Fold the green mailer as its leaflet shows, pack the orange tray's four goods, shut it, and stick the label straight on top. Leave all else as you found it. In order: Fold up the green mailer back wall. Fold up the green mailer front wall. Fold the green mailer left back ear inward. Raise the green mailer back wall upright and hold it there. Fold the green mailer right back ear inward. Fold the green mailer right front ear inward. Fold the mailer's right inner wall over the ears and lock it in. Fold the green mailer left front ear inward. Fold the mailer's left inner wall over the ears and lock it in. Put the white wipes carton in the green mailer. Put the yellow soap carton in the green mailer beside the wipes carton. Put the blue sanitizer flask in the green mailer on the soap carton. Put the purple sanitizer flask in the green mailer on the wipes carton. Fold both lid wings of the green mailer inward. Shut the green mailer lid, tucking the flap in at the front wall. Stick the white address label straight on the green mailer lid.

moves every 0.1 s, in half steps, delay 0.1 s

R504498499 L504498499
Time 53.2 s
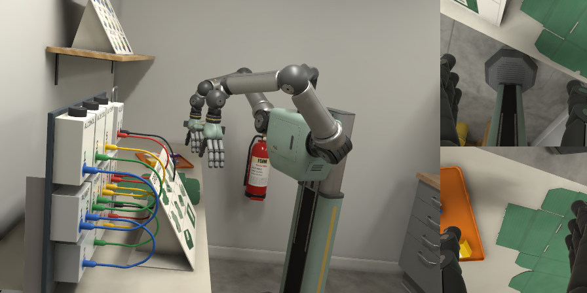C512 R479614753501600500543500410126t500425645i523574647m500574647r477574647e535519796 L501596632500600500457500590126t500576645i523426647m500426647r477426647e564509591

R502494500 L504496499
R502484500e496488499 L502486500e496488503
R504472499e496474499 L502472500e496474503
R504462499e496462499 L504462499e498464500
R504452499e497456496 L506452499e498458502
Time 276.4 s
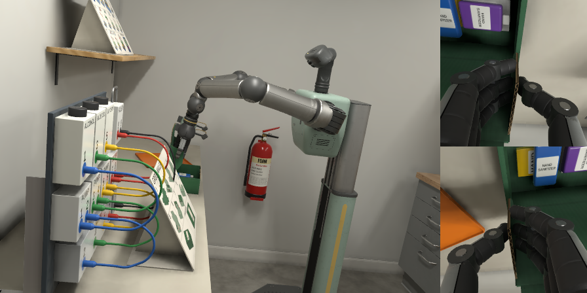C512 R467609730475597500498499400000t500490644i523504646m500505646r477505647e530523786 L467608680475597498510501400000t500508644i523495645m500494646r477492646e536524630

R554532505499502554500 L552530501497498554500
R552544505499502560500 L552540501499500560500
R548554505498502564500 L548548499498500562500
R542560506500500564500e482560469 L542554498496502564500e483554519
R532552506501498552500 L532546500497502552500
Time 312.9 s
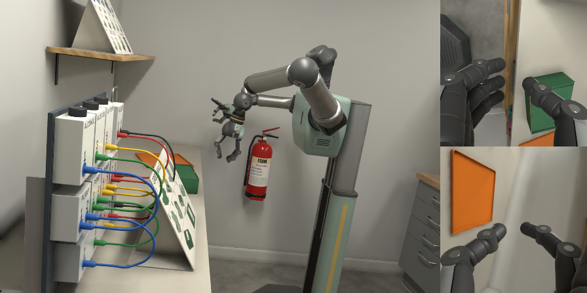C512 R503584836431534436481406470016t500482645i523600631m500516646r477602630e629551855 L517595648481598499402481495020t500520645i523482646m500482646r477482647e572502591

R506496498i500502498 L504496498
R504496496
hold
hold
hold
B501501502
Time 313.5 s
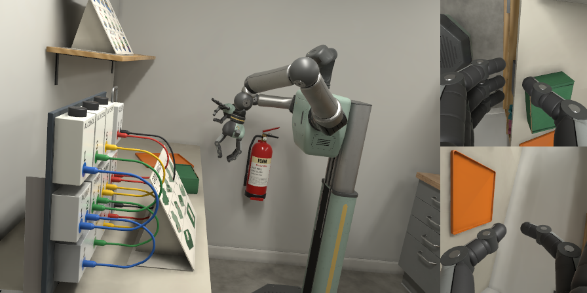C512 R503584836431534436481406470017t500482645i523599632m500516646r477601630e629551854 L517595648481598499402481495020t500520645i523482646m500482646r477482647e572502591

B506504509
B514510519
L498502494 B523516530
B531521540
B537525548
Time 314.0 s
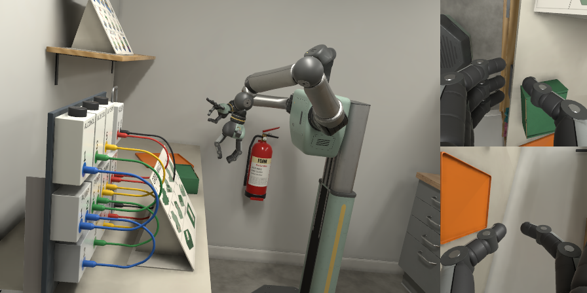C512 R489584821435534431484406469017t500482645i523599632m500516646r477601630e608551847 L516594635481598497403481489020t500520645i523482646m500482646r477482647e574502579

R499498496 B542529555
B546534563
B549537568
B552538571
B553539573
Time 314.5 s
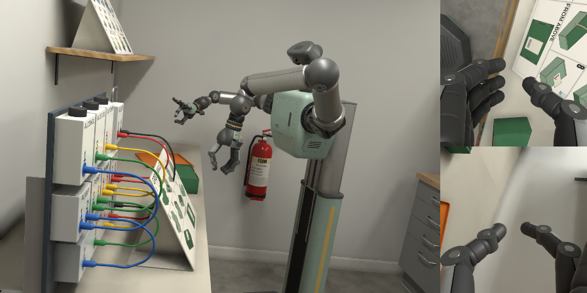C512 R444584764453534418491406466017t500482645i523599632m500516646r477601630e553551815 L513595589482598493408481466020t500520645i523482646m500482646r477482647e584502548

B555541576
B554541575
B552539572
B550537569
B546533562
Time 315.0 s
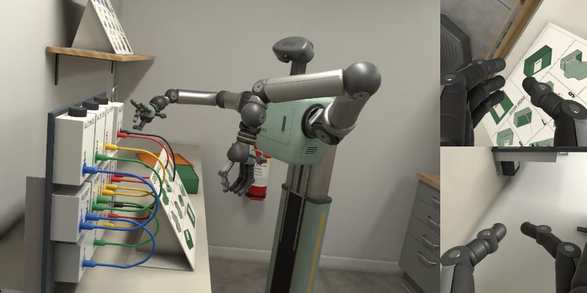C512 R410584684478534409501406465017t500482645i523599632m500516646r477601630e501551765 L525595535485598489421481442020t500520645i523482646m500482646r477482647e605502516

B541530556
B535525548
B528520539
B522515530
B515510520
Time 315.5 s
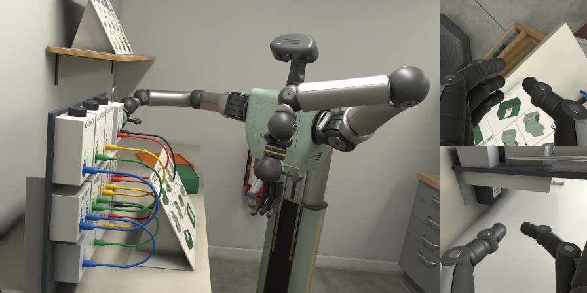C512 R401584630494534406507406465017t500482645i523599632m500516646r477601630e480551731 L541595504487598487432481429020t500520645i523482646m500482646r477482647e620502501

hold
hold
hold
hold
hold
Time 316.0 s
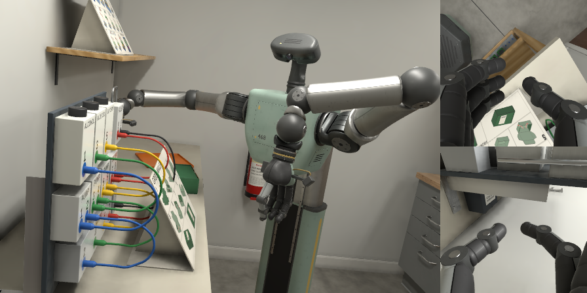C512 R400584620497534406508406466017t500482645i523599632m500516646r477601630e475551723 L544594499487598486435481427020t500520645i523482646m500482646r477482647e623502498

hold
hold
hold
hold
hold
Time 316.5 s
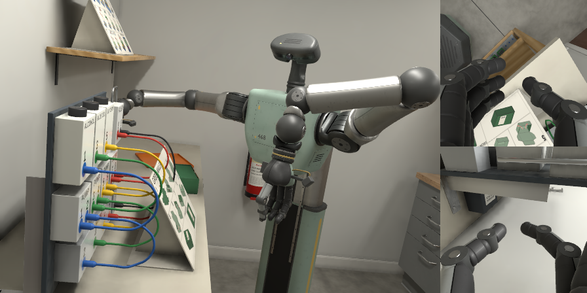C512 R400584619497534406508406466017t500482645i523599632m500516646r477601630e475551723 L544595499487598486435481427020t500520645i523482646m500482646r477482647e623502498

hold
R503502497 L503506497
R503512497e497516497 L504516499e497516500
R503526500e499532498 L503526500e498530501
R504538502e499542498 L503538500e498542501
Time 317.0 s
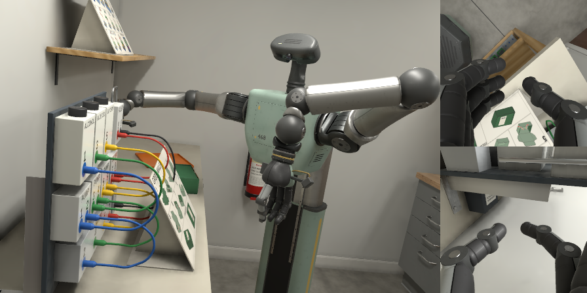C512 R400586620497534406508406466017t500482645i523599632m500516646r477601630e475554723 L544598499487598486435481427020t500520645i523482646m500482646r477482647e623505498

R504546502e499542498 L501546502e496546498
R503550500e497542497 L503552500e496548495
R503546500e497540497 L503548500e497544497
R503538500e499540498 L503540500e497540500
R503536500e499540498 L504538502e498540501
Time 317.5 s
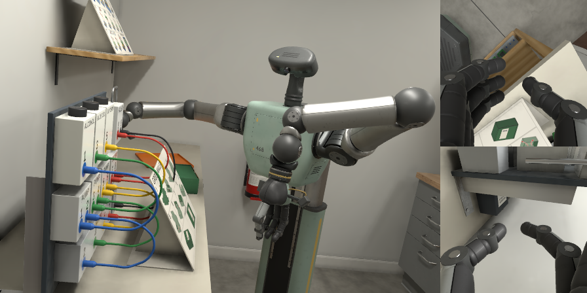C512 R400600620497534406508406466017t500482645i523599632m500516646r477601630e475566723 L544611499487598486435481427020t500520645i523482646m500482646r477482647e622518497

R503536500e499542498 L503538500e500542500
R503538500e499544498 L503540500e500542500
R503540500e499542498 L503542500e499542498
R503540500e499540498 L503540500e499542498
R503536500e499540498 L503538500e500540500
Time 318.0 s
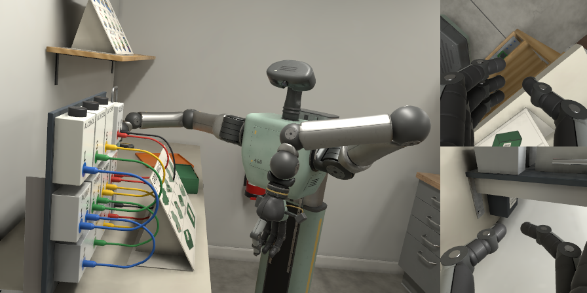C512 R400611620497534406508406466017t500482645i523599632m500516646r477601630e475577723 L544622499487598486435481427020t500520645i523482646m500482646r477482647e622529497

R503538500e499542498 L503540500e497542500
R503538500e499542498 L503540500e497542500
R503532500e499540498 L503534500e500538503
R503524500e499538498 L503526500e503532503
R503512500e499522498 L503512500e501518502
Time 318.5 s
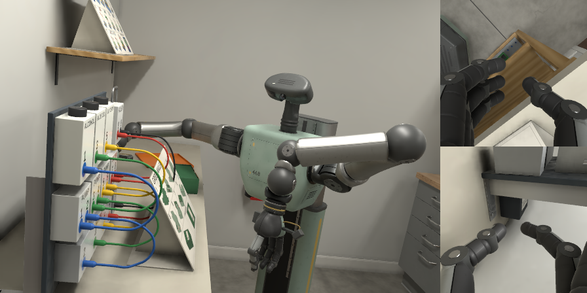C512 R400622620497534406508406466017t500482645i523599632m500516646r477601630e475588723 L544633499487598486435481427020t500520645i523482646m500482646r477482647e623540498

R503502500
hold
hold
hold
R500500494r500501499
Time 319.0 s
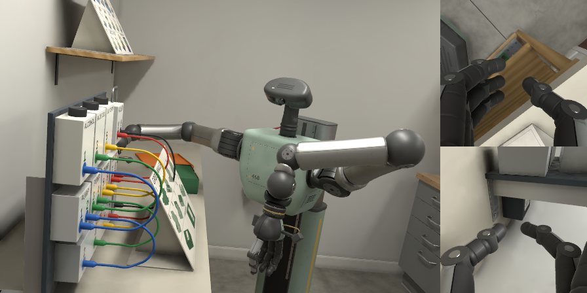C512 R400622620497534406508406466017t500482645i523599632m500516646r477601630e475589723 L544633499487598486435481427020t500520645i523482646m500482646r477482647e623540498

R481510466500498497500t500504500m500497500
R459520435503498495500t500505500m500496500
R450524419505498493500t500505500m500495500
R456524422505498493500t500505500m500495500
R464524425503498495500t500505500m500495500
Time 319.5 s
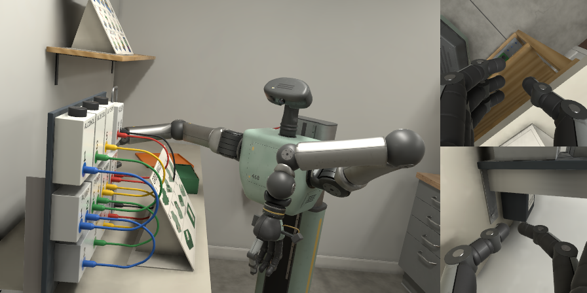C512 R390628604501537407504407464007t500487645i523599632m500511646r477601631e460586710 L544634499487598486435481427020t500520645i523482646m500482646r477482647e623541498

R469522428503498495500t500505500m500495500
R474522430t500505500m500495500
R478524432t500501500m500499500
R482522434500500500500t500509496i500502498m500487494r500501499
R487520437500498500500t500520489i500499500m500471482r500498502
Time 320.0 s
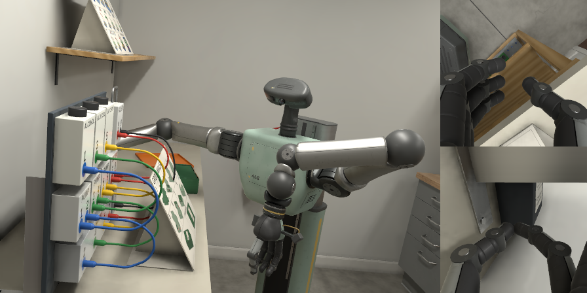C512 R383635584504538408501407462000t500492645i523599633m500506646r477601631e447585692 L544633499487598486435481427020t500520645i523482646m500482646r477482647e623540498

R491520438t500523487i500495504m500467478r500493505
R495518443t500516492i500491507m500476486r500491507
R499510466t500509495i500490507m500485492
R502502487t500502499i500491505m500495498r500493504
Rt500500499i500499500m500498499r500493504
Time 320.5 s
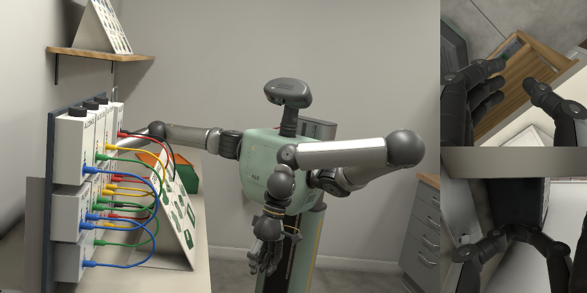C512 R381640573505538408501407462000t500493644i523587641m500505646r477592638e443586683 L544634499487598486435481427020t500520645i523482646m500482646r477482647e623540498

Rt500500499i500505496m500498499r500497502
Ri500504497m500498499r500498501
Rr500501499
Ri500501499r500502498
R502498499i500502499r500503498
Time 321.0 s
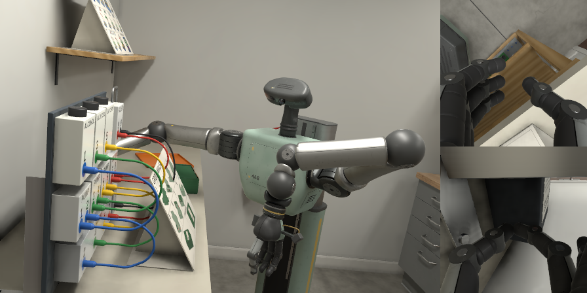C512 R381640573505538407501407462000t500491644i523588640m500506646r477587640e443586683 L544633499487598486435481427020t500520645i523482646m500482646r477482647e623540498

Rr500503498
hold
R501496502i500501499
Rt500502499
R500496494m500497499
R494498484e488496474
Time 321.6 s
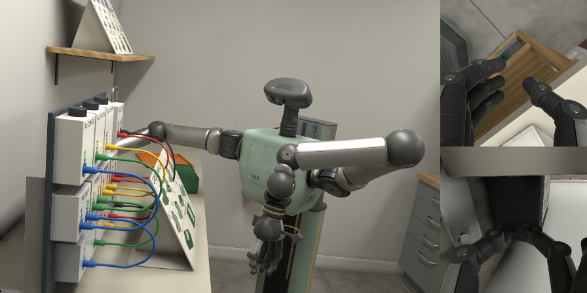C512 R380640572505538407501407462000t500491644i523590638m500506646r477590638e443586682 L544633499487598486435481427020t500520645i523482646m500482646r477482647e623540498

R489498475
R488496474
R487498476
R486498475 L503498500
R486498469
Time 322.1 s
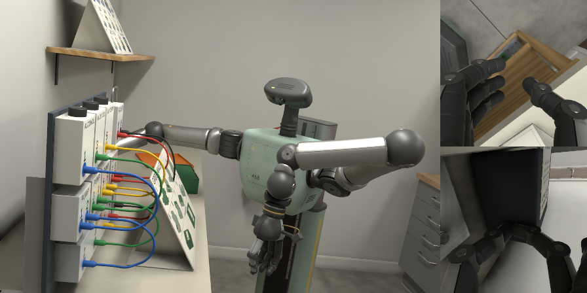C512 R376640567505538407501407462000t500490644i523591638m500503644r477590638e440587674 L544633499487598486435481427020t500520645i523482646m500482646r477482647e623540498

R484498464t500503499m500501501
R483498459500500503500t500503499
R484498458m500503502
R491498463m500504502
R499498472500500500500t500503498
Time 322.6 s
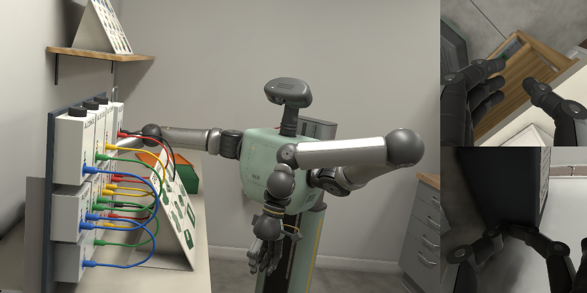C512 R372640562504538407502407462000t500488645i523591638m500501643r477590638e439588666 L544633499487598486435481427020t500520645i523482646m500482646r477482647e623540498

Rm500505502
Rt500515493i500501500m500488494r500501499
Rt500527485i500498501m500473481r500499501
Rt500532479i500494504m500465471r500495503
R507496483500500500500t500532480i500493504r500494504
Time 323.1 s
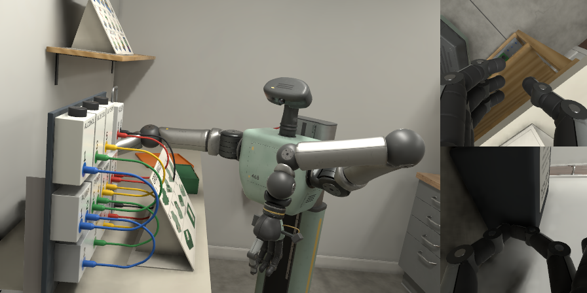C512 R371640560504538408502407462000t500491643i523589639m500501642r477589639e438588665 L544633499487598486435481427020t500520645i523482646m500482646r477482647e623540498

R503496476500502500500i500493504m500464472r500493504
R499494469498504501500t500498502i500516488m500507505r500516489
R495494464498506501500t500500502m500505505
R496496461498506501500t500502501m500504505
R497496460500506500500t500505500m500504504
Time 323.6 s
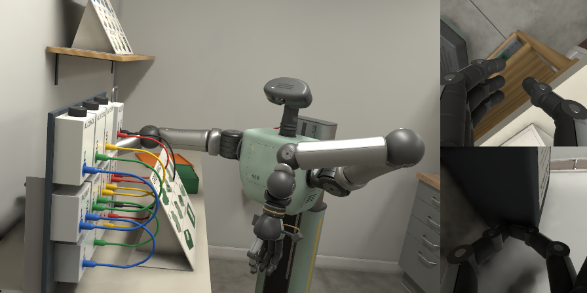C512 R369640556500538407500407462000t500487646i523601631m500500643r477601631e438589662 L544633499487598486435481427020t500520645i523482646m500482646r477482647e623540498

R501496465500504500500t500505498m500503502
Rt500519491i500497502m500485492r500498501
R511496491496498498500t500530482i500495504m500470478r500495504
R516492512495494497500t500535477i500494505m500463469r500494505
R523484533493492492500i500494505r500494505
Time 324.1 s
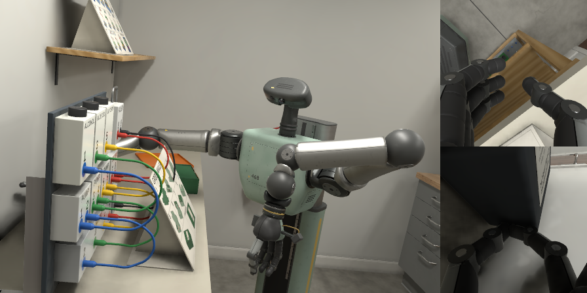C512 R368640554500537407499407463000t500489645i523598633m500500643r477598633e438590660 L544634498488598486435481427020t500520645i523482646m500482646r477482647e623540498

R525480544494490487500i500494505r500494505
R520484538497492484500i500493504r500493505
R510492518t500533479i500493504r500493504
Ri500493504r500494504
Ri500494503r500493504
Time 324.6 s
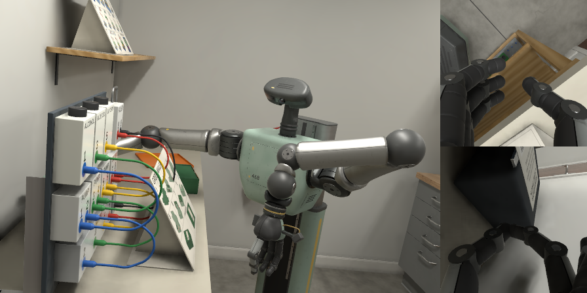C512 R372637561508534406492406466000t500490645i523588639m500500643r477588640e439589666 L544633499487598486435481427020t500520645i523482646m500482646r477482647e623540498

Rt500529481i500493504m500467474r500493504
Rt500523486i500493504m500474482r500493504
Rt500517491i500493503m500482489r500493504 L503498503
Rt500510494i500493503m500491495r500493503
R504496502t500503497i500493503m500500499r500493503
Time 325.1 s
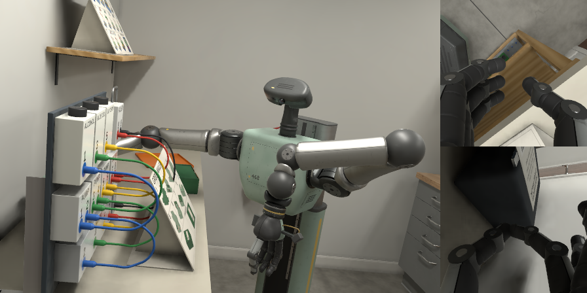C512 R372637561508534406493406465000t500490645i523578644m500501644r477579645e439589666 L544633499487598486435481427020t500520645i523482646m500482646r477482647e623540498

R507492508499498498500t500501498i500497502m500504501r500500499
R518484524498494489500t500501499i500505498r500505497
R530476535500490479500i500510496r500510495
R537472534500486473500t500502499i500512494m500499500r500511494
R542472524501486470500t500515492i500510495m500481488r500509495
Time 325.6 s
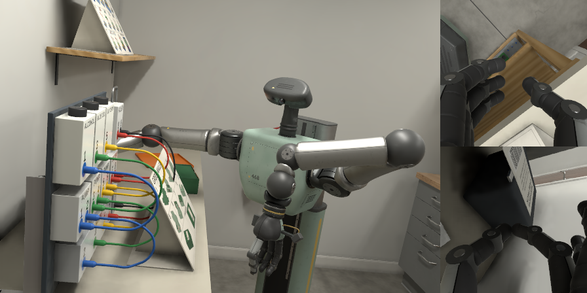C512 R377633567519532407482408465000t500489644i523583642m500505644r477583642e439588670 L544633499487598486435481427020t500520645i523482646m500482646r477482647e623540498

R549476516501484467500t500525484i500504498m500466474r500504498
R543482510502486472500t500524484i500493503m500468474r500493504
R527488506503492482500t500517489i500493504m500476483r500493504
Rt500511494i500493504m500484490r500493504
Rt500504497i500493503m500493496r500493503
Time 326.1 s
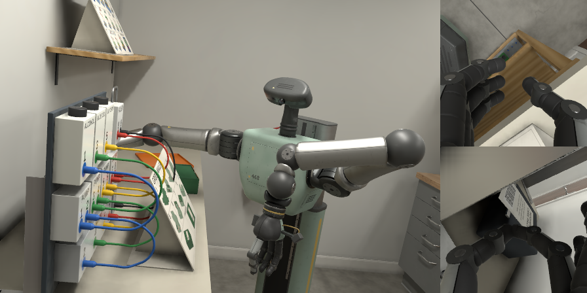C512 R386629570533528410467414462000t500492642i523582643m500503643r477582644e439587671 L544633499487598486435481427020t500520645i523482646m500482646r477482647e623540498

Rt500498500i500493503m500502501r500493503
Rt500496501i500496502m500505502r500497501
Ri500505498m500505502r500505498
Rt500499501i500510495m500501501r500510495
Rt500513494i500511494m500480489r500511494 L502500499
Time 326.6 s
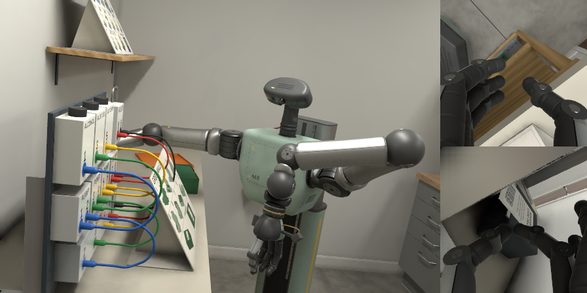C512 R385629570533528410467414461003t500488643i523580644m500508645r477581644e439587671 L544633499487598486435481427020t500520645i523482646m500482646r477482647e623540498

Rt500525485i500506497m500464474r500506497
R503498500t500527482i500499501m500465470r500498501
Rt500520488i500493504m500473480r500493504
Rt500513492m500480487
Rt500507496i500493503m500489493r500493503
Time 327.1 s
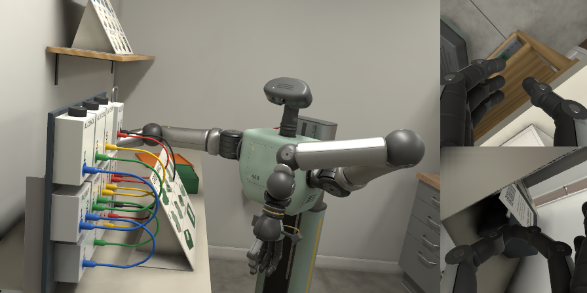C512 R385629570533528410467414461000t500492641i523581644m500503642r477581644e439587670 L544634499487598486435481427020t500520645i523482646m500482646r477482647e623540498

Rt500500499i500493503m500498499r500493503
Rt500495502i500493503m500506503r500493503
Ri500501499r500501499
Rt500498501i500508496m500502502r500508496
Rt500513494i500512494m500481489r500512494
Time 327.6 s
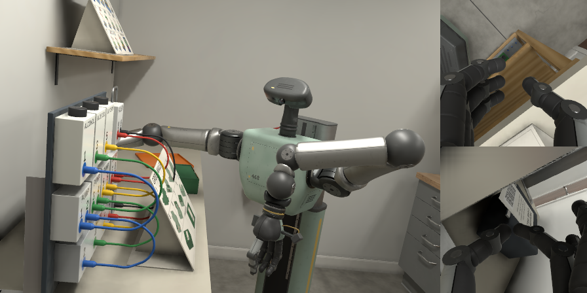C512 R385629570533528410467414461003t500487642i523575646m500508645r477575646e439587670 L544634499487598486435481427020t500520645i523482646m500482646r477482647e623540498

Rt500525485i500508496m500465473r500508496
Rt500527483i500501500m500465470r500501500
Rt500519488i500493503m500473480r500493503
Rt500513493m500481488
Rt500506497i500493503m500489494r500493503
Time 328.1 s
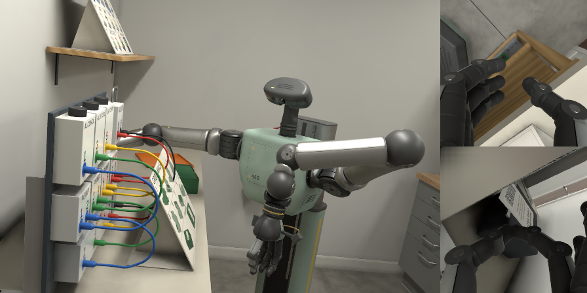C512 R385629570533528410467414461000t500492640i523579644m500503642r477579644e439587670 L544634499487598486435481427020t500520645i523482646m500482646r477482647e623540498

Rt500500499i500493503m500498500r500493503
Rt500494502i500493503m500506503r500493503
Ri500502499r500502499
Rt500498501i500510496m500502501r500510496
Rt500513494i500514494m500481489r500514494
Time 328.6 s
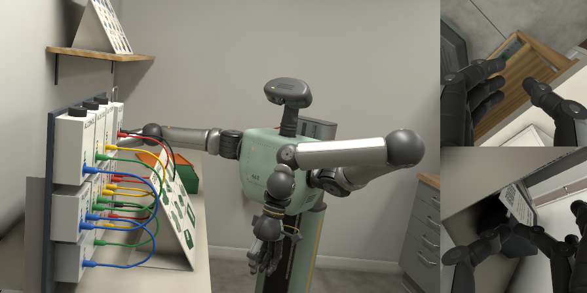C512 R385629570533528410467414461004t500487642i523577645m500508645r477577645e439587671 L544634499487598486435481427020t500520645i523482646m500482646r477482647e623540498

Rt500525486i500509496m500464474r500509496
Rt500527484i500500499m500465471r500499500
Rt500519489i500495503m500473480r500494503
Rt500512493i500493504m500481488r500493504
Rt500506496i500493503m500489494r500493503
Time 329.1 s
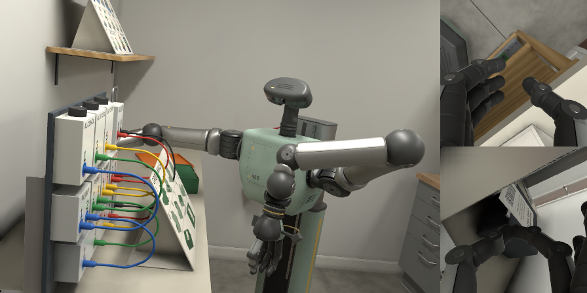C512 R385629570533528410467414461000t500492641i523581644m500503642r477580644e439587671 L544634499487598486435481427020t500520645i523482646m500482646r477482647e623540498

Rt500500499i500493503m500498499r500493503
Rt500494502m500506503
Rt500495502i500501499r500502499
Rt500498501i500508496m500502502r500509495
Rt500513494i500512494m500481489r500512494
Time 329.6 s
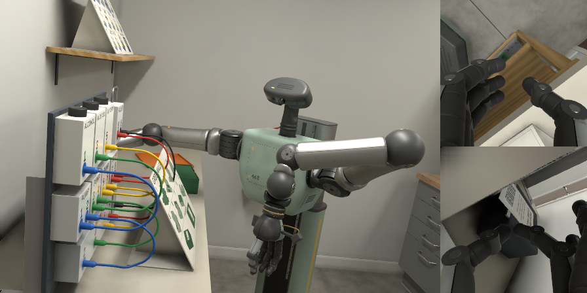C512 R385629570533528410467414461004t500487642i523577646m500508645r477577645e439587670 L544634499487598486435481427020t500520645i523482646m500482646r477482647e623540498

Rt500525486i500509496m500464474r500508496
Rt500526483i500500499m500465470r500501500
Rt500519489i500493503m500473480r500493503
Rt500512493i500493504m500480487
Rt500506497i500493503m500489494r500493503
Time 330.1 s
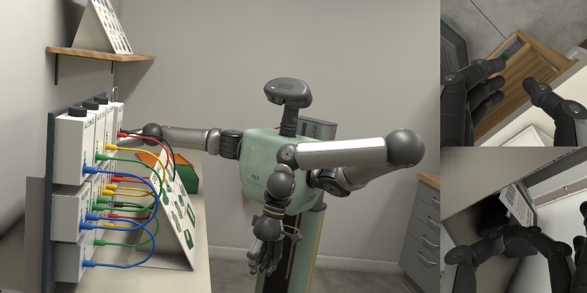C512 R385629570533528410467414461000t500492640i523580644m500503642r477580644e439587670 L544634499487598486435481427020t500520645i523482646m500482646r477482647e623540498

Rt500499500i500493503m500498499r500493503
Rt500494502i500494502m500506503r500493503
Rt500495502i500502499r500502499
Ri500509496r500509496
Rt500510497i500513494m500485493r500514494
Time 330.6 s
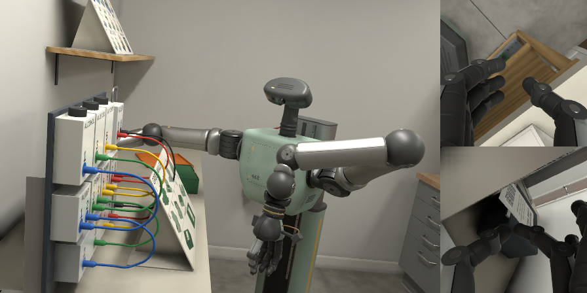C512 R385629570533528410467414461003t500487642i523575646m500508645r477575646e439587670 L544634499487598486435481427020t500520645i523482646m500482646r477482647e623540498

Rt500523488m500468478r500510495
Rt500529482i500502499m500461468r500502499
Rt500524485i500495502m500467473r500496502
Rt500518489i500493504m500474481r500493504
Rt500511493i500493503m500481488r500493503
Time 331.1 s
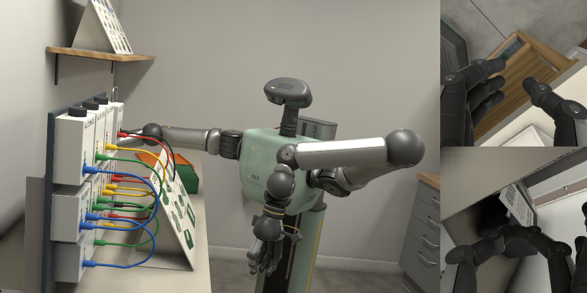C512 R385629570533528410467414461000t500492640i523581644m500503642r477582643e439587671 L544634499487598486435481427020t500520645i523482646m500482646r477482647e623540498

Rt500505497i500493503m500490495r500493503
Rt500499500i500493503m500499500r500493503
Rt500495502i500494502m500506503r500494502
Rt500495502i500504498r500503498
Ri500511495r500510495
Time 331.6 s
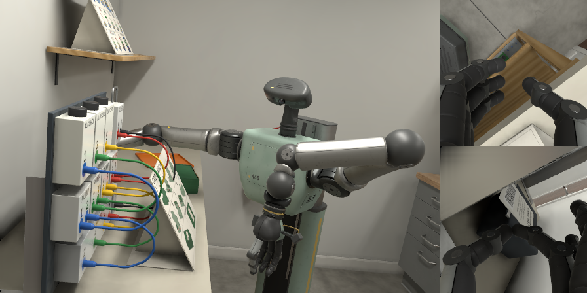C512 R385629570533528410467414461002t500488642i523573647m500508645r477573647e439587670 L544634499487598486435481427020t500520645i523482646m500482646r477482647e623540498

Rt500510495i500514493m500483491r500514493
Rt500524487i500509496m500466476r500509496
Rt500529482i500501499m500462468r500502500
Rt500521488i500493504m500471479r500493504
Rt500514492m500479486r500493504
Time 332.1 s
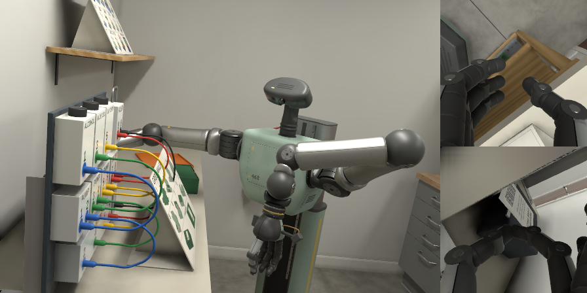C512 R385629570533528410467414461000t500492640i523584642m500503642r477585642e439587670 L544634499487598486435481427020t500520645i523482646m500482646r477482647e623540498

Rt500508496i500493503m500487493r500493504
Rt500501499i500493503m500496498r500493503
Rt500495502i500493503m500505503
Rt500495502i500501500r500502499
Ri500508496r500508496
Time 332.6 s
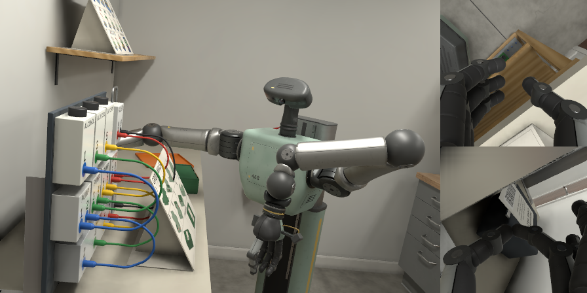C512 R385629570533528410467414461000t500489642i523573647m500506644r477574647e439587670 L544634499487598486435481427020t500520645i523482646m500482646r477482647e623540498

Rt500511495i500513494m500482490r500512494
Rt500524486i500509495m500465474r500508496
Rt500528482i500502499m500463468r500501499
Rt500520488i500493504m500472479r500494503
Rt500513492i500493503m500479486r500493504
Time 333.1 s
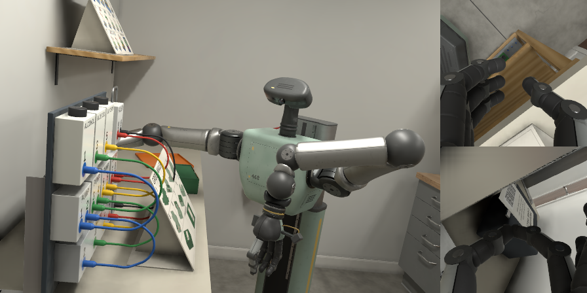C512 R385629570533528410467414461000t500492640i523583643m500503643r477583643e439587671 L544634499487598486435481427020t500520645i523482646m500482646r477482647e623540498

Rt500507496i500493503m500488493r500493503
Rt500501499i500493503m500496498r500493503
Rt500495502i500493503m500506503r500494502
Rt500495502i500501500r500501499
Ri500509496r500508496
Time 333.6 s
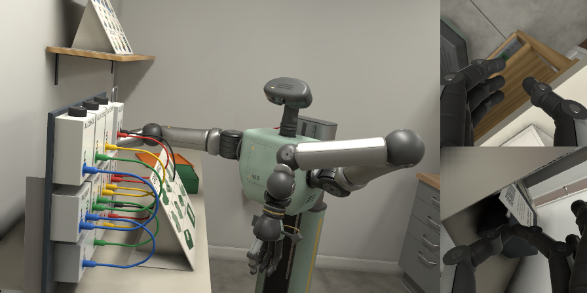C512 R385629570533528410467414461000t500489641i523573647m500506644r477574647e439587670 L544634499487598486435481427020t500520645i523482646m500482646r477482647e623540498

Rt500511495i500513493m500482490r500513494
Rt500524486i500509495m500465474r500509496
Rt500528483i500502499m500463469r500502499
Rt500521487i500493503m500471477r500494503
Rt500516491i500493503m500476483r500493503
